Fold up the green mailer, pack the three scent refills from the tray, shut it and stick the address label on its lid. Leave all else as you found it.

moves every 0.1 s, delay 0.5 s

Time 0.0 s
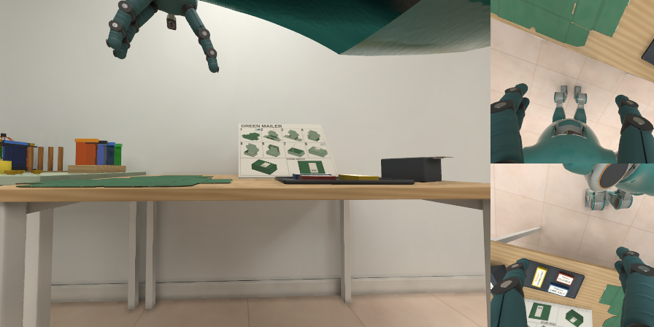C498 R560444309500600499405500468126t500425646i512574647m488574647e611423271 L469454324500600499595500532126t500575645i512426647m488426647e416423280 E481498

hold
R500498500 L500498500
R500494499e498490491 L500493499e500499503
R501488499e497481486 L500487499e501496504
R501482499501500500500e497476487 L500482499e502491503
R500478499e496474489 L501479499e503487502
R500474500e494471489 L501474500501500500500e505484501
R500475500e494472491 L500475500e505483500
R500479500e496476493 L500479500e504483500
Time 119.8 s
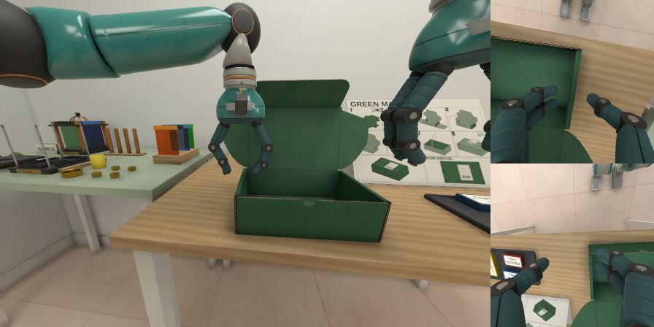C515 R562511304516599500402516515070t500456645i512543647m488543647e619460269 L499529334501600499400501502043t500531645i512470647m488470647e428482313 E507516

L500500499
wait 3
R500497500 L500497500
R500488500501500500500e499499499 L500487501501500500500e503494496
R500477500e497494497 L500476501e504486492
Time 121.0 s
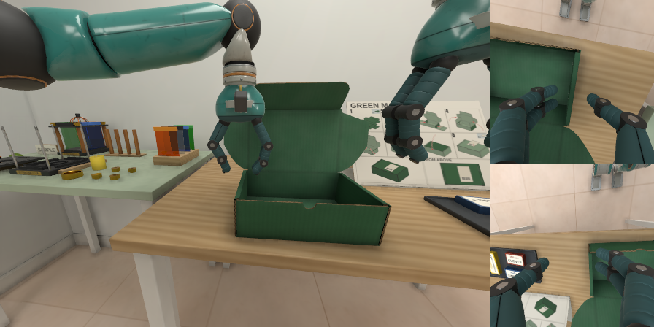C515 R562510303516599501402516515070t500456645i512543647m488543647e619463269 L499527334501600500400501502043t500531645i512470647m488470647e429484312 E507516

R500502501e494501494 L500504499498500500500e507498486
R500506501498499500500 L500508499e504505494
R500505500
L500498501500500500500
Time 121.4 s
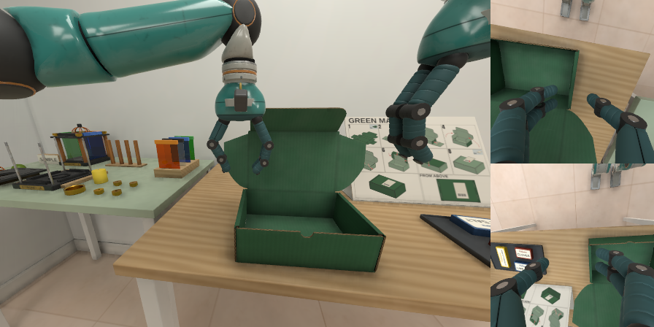C515 R562510302516599503402516515070t500456645i512543647m488543647e617469265 L499528332501600501400501502043t500531645i512470647m488470647e431487306 E507516

hold
E499501
L500499500 E484506
E456514
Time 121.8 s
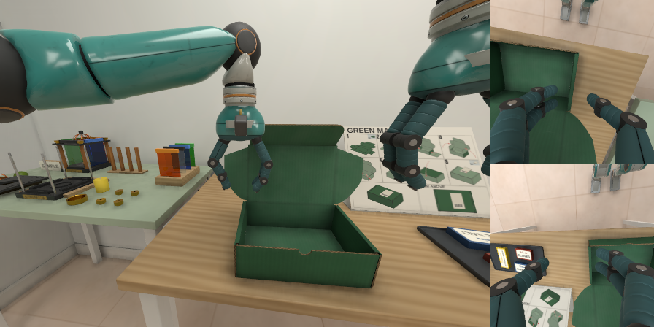C515 R562518301516599499402516514070t500456645i512543647m488543647e614475262 L499536332500600499400500502043t500531645i512470647m488470647e434492300 E507516

E426523
E410527
E417525
E443517
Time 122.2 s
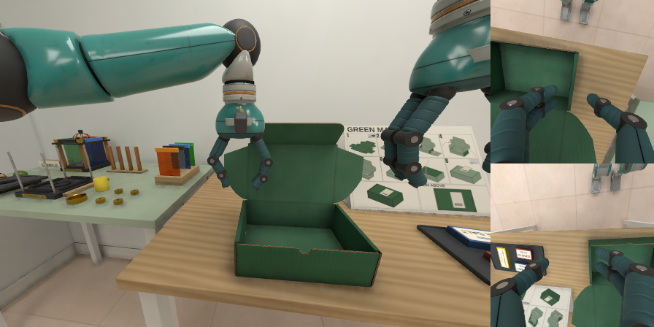C515 R562517302516599500402516514070t500456645i512543647m488543647e614475263 L499535332500600499400500502043t500531645i512470647m488470647e433492300 E507516

hold
hold
hold
hold
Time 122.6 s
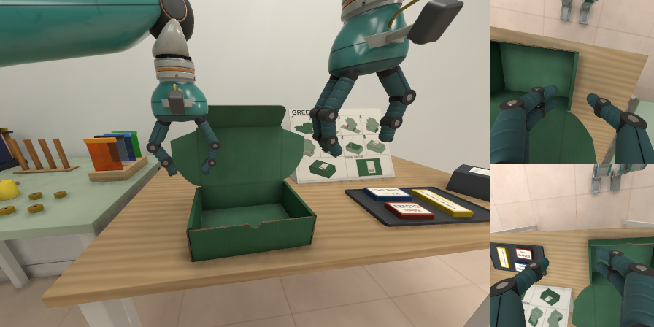C521 R538515317515599505403516484070t500456645i512543647m488543647e600473295 L469533327501600499404501472043t500531645i512470647m488470647e416490277 E489521

hold
hold
R507505509501508501500e508493497 L494498488499494496500t500497500i500503500m500504500e484497491
R514510517501516502500e515486494 L489497475498488493500m500503499e469493481
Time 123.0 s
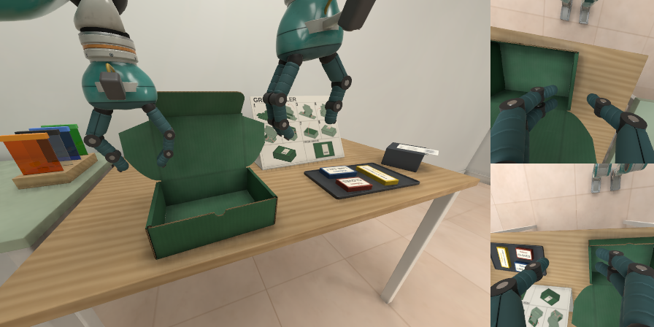C523 R525514321514599507406516470070t500456645i512543647m488543647e589472309 L455532321501600499409501459043t500531645i512470647m488470647e410489264 E481524

R516511520501519502500e516487493 L487497469498485492500t500487497i500510498m500510498e465493475
R516511520501519502500e513495494 L487498469497485491500t500497500i500502500m500503500e468500473
R516512520501518502500 L487498470497485491500t500488497i500509498m500510498
R516513520501518502500 L488498470497486491500t500504501i500498501m500498501
R516511520501518502500 L488496471497486491500i500498501
R516511519501518502500 L487497471497485491500
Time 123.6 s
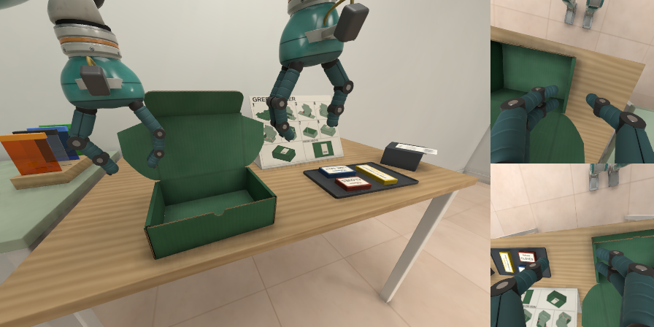C523 R528516325514599506403515481070t500456645i512543647m488543647e593469307 L453531316506600498413504450040t500529645i512472647m488473647e403488260 E481524

R516511519502518501500 L487498470497486491500
R516511520502519501500 L488498472498487492500
R516512520501519502500 L493499483498492495500
R517512519501518502500 L498500494
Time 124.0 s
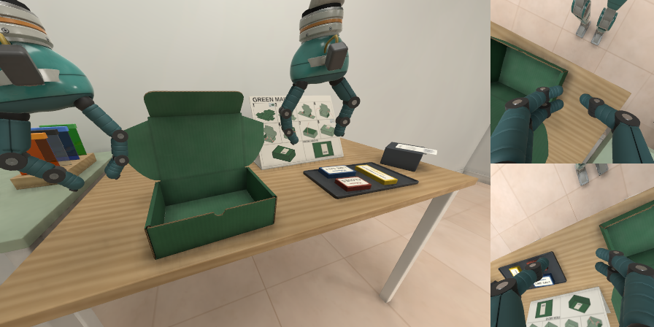C523 R535522334512599503401512509070t500456645i512543647m488543647e598469305 L448530302519598497428512432023t500520644i512479646m488480645e390489247 E481524

R517512520501518502500 L500500500500500500500
R516511520501518502500
R515512519502518501500
R515512519502518501500
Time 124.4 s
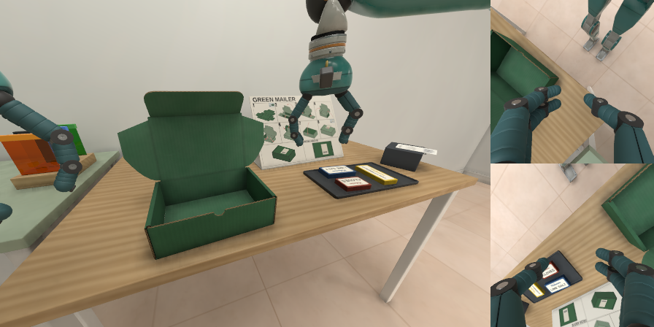C523 R542527342511599502408509537070t500456645i512543647m488543647e601471304 L442529290532595500446518418034t500526645i512475647m488476646e380492232 E481524

R516511520501518502500
R516511520501518502500
R516512520501518502500
R516512520502518501500
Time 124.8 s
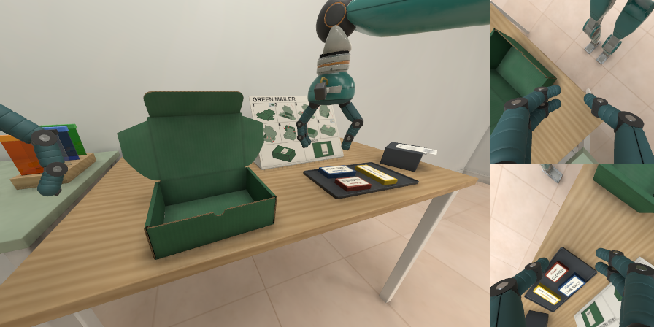C523 R549532351507600499421506561070t500456645i512543647m488543647e602474303 L442529288534594500449518416034t500526645i512475647m488476647e379492230 E481524

R516511519502519501500
R516511519501518502500
R516512520501518502500
R514511518501517501500
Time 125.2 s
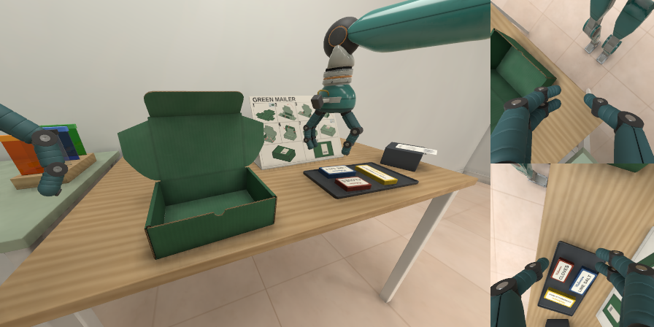C523 R556537360505600499441504581070t500456645i512543647m488543647e602477303 L442529288533594500448518416034t500526645i512475647m488476647e379492230 E481524

R509506511501511501500
R503502504
hold
hold
